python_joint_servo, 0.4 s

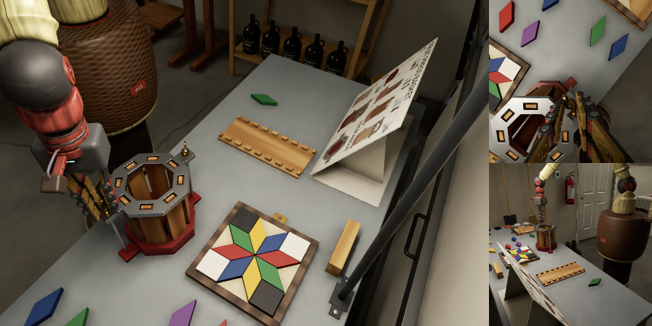R joints 39 25 32 81 1 42 -169, 517 -386 197, 1 1 -100, -77 -63 -1, 20. Torso joints 356. Base. Camera 908 -548 719, -33 57 -75, 84 53 3
arm.servo_j([0.676, 0.444, 0.554, 1.405, 0.013, 0.734, -2.943])
arm.gripper.move(0.020)
torso.move(0.356)
base.move(0.000, 0.000, 0.000)

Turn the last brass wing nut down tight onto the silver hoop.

arm.servo_j([0.675, 0.448, 0.550, 1.401, 0.014, 0.736, -2.242])
arm.gripper.move(0.013)
